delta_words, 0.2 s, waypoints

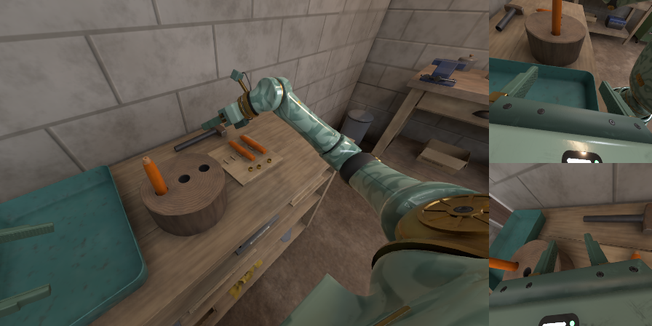R -103 280 480, -84 51 20, 35 22 91, 48. L -340 317 108, 73 42 54, 58 3 -82, 110. Base. Head -36 43. Camera 464, 0 68 73, 100 0 0

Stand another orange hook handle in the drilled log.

R right 4 down 11 away 23 tipnear 3 cw 3 tipright 8 L left 1 B500500500
